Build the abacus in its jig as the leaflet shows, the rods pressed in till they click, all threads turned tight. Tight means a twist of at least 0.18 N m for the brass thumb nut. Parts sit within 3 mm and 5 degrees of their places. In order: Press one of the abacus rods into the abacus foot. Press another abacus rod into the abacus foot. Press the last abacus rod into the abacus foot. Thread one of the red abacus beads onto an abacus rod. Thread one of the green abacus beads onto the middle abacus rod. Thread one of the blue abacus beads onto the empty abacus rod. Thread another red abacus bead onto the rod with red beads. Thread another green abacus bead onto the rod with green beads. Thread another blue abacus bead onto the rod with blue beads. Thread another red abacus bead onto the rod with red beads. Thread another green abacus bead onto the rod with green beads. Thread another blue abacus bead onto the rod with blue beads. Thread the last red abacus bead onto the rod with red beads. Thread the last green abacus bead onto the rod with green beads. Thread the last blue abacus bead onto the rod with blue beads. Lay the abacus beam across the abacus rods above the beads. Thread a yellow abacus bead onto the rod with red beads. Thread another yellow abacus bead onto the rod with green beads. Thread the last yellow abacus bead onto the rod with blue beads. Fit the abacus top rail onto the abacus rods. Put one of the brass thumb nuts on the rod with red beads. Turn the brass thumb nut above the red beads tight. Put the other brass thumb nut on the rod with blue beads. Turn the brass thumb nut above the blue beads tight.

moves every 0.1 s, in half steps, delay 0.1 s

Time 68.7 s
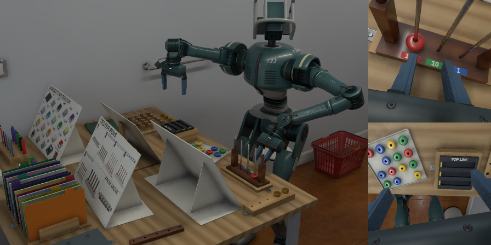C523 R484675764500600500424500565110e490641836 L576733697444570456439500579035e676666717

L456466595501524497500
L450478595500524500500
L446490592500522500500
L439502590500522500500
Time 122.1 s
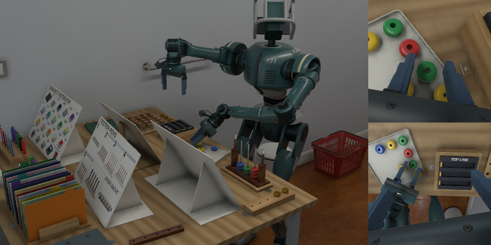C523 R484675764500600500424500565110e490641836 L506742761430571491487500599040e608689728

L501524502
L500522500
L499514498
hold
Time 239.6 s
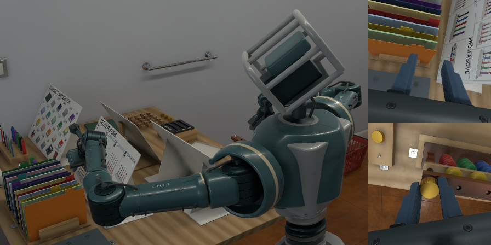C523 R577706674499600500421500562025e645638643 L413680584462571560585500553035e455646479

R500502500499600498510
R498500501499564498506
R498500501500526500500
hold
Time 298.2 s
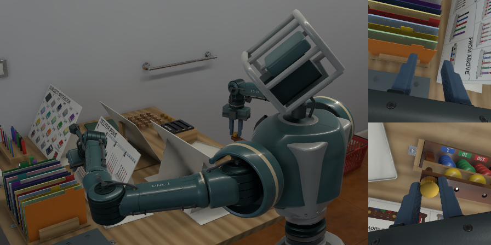C523 R553706710500600500583500444025e602643654 L413680584462571560585500553035e455645479

R500500500499614498500
R500500500499612498500
R500500500499612498500
R500500500500612500500
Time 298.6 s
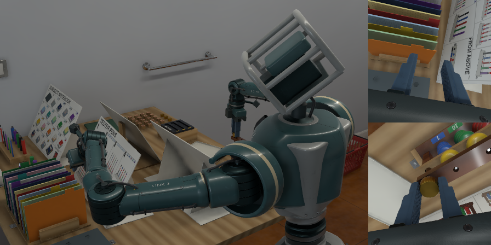C523 R553706710500600500517500401025e602644654 L413680584462571560585500553035e455645479

R500500500499612498500
R500500500499612498500
R500500500499612498500
R500500500502612499500
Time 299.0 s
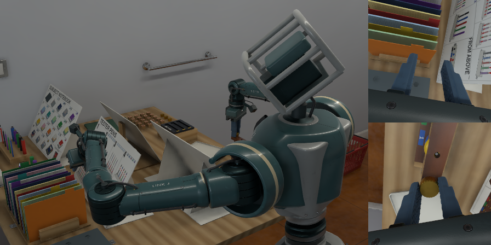C523 R553706710500600500433500426025e602644654 L413680584462571560585500553035e455645479

R499500498501612497500
R499500498499612498500
R499500498500614500500
R500500500500612500500
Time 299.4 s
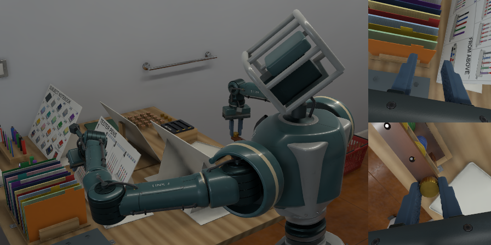C523 R553706710500600500401500486025e602644654 L413680584462571560585500553035e455645479

R500500500499612498500
R500500500499614498500
R500500500500614500500e499494503
R500500500500614500500
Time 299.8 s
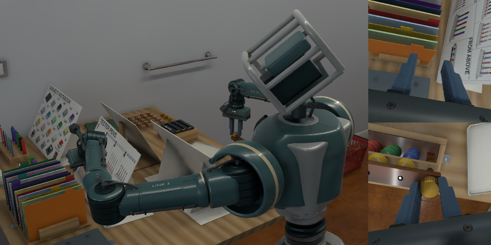C523 R553706710500600500421500561025e602644654 L413680584462571560585500553035e455645479

R500500500499612498500
R500500500499612498500
R500500500500604500506
R500500500500568500500
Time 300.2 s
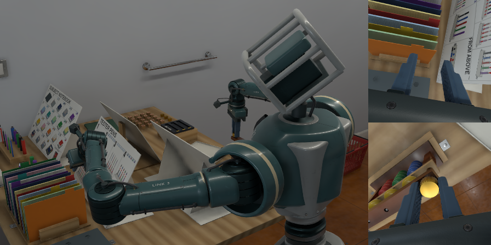C523 R553706710500600500489500599025e602644654 L413680584462571560585500553035e455645479

R500500500500528500500
hold
hold
hold
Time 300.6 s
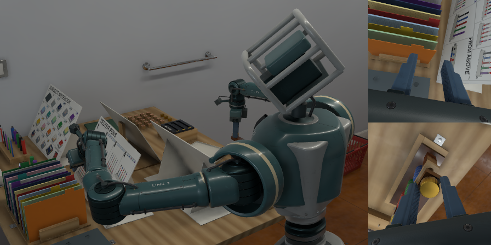C523 R553706710500600500520500598031e602644654 L413680584462571560585500553035e455645479

R500500500500492500500
R500500500500454500500
R500500500500414500500
R500500500500392500500
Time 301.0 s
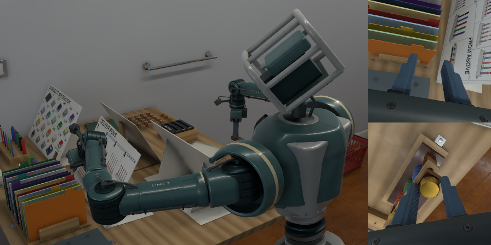C523 R553706710500600500499500600031e602644654 L413680584462571560585500553035e455645479

R500500500500390500500
R500500500500388500500
R500500500501386502500
R500500500501388502500
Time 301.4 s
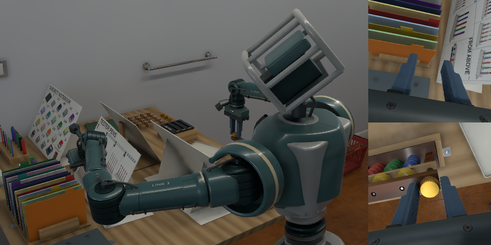C523 R553706710500600500428500570031e602644654 L413680584462571560585500553035e455645479

R500500500500388500500
R500500500500388500500
R500500500498386501500
R500500500499388503500
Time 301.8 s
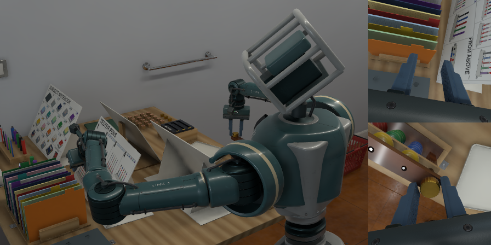C523 R553706710500600500400500507031e602644654 L413680584462571560585500553035e455645479

R498500501501390502500
R500500500501388502500
R500500500500386500500
R500500500500388500500
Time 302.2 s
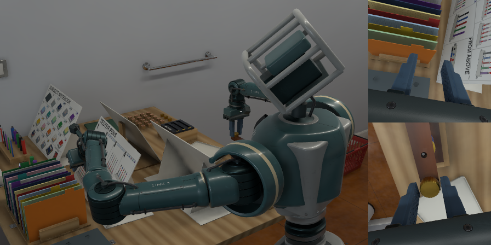C523 R553706710500600500426500433031e602644653 L413680584462571560585500553035e455645479

R498500501501388502500
R500500500501388502500
R500500500501388502500
R500500500500388500500
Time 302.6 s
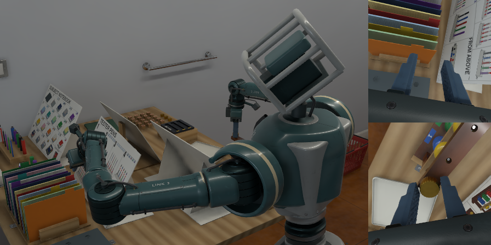C523 R553706710500600500496500400031e602644653 L413680584462571560585500553035e455645479

R500500500500388500500e498492501
R500500500500388500500
R500500500498388501500
R502502499498388501500
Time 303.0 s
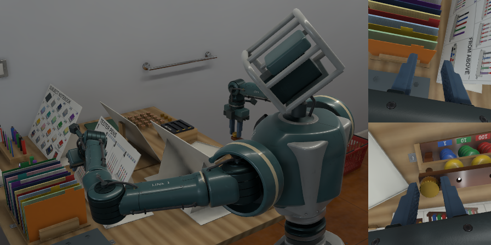C523 R553706710500600501570500428031e602643654 L413680584462571560585500553035e455645479

R500500500500394500500
R500500500501432502500
hold
R500500500500496500500
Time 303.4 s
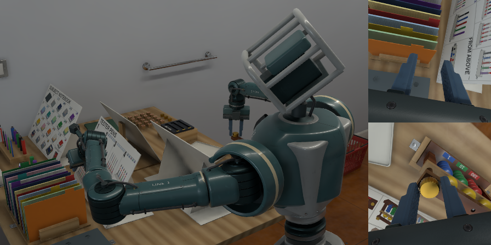C523 R553706710500600500599500489031e602644654 L413680584462571560585500553035e455645479

hold
R500500500500500500492
hold
hold
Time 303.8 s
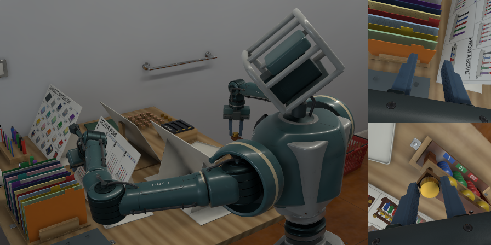C523 R553706710500600500600500491028e602644654 L413680584462571560585500553035e455645479

hold
R500500500500508500500
R500500500499544498497
R500500500499586498500
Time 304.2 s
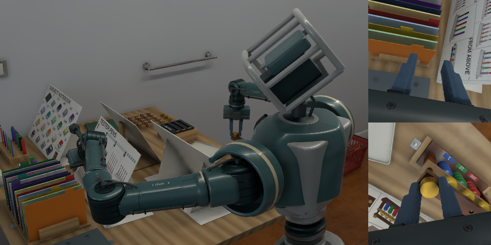C523 R553706710500600500599500489025e602644654 L413680584462571560585500553035e455645479

R500500500500608500500
R500500500500612500500
R500500500499612498500
R500500500499612498500
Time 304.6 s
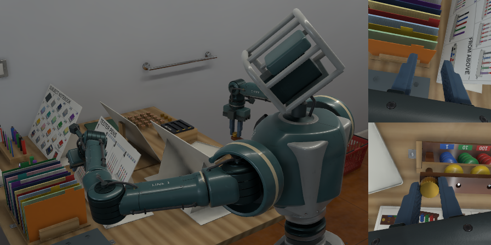C523 R553706710500600500570500428025e602644654 L413680584462571560585500553035e455645479

R500500500501612497500
R500500500500614500500
R500500500500612500500
R500500500500612500500
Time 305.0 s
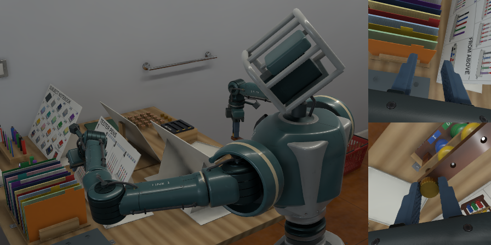C523 R553706710500600500497500400025e602644653 L413680584462571560585500553035e455645479

R500500500499612498500
R500500500499614498500
R500500500499612498500
R500500500500612500500e501496502
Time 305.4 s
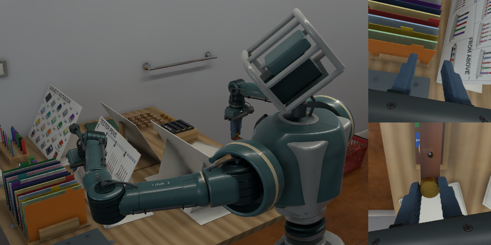C523 R553706710500600500426500433025e602644653 L413680584462571560585500553035e455645479

R500500500500614500500
R500500500499612498500
R500500500499612498500
R500500500499612498500
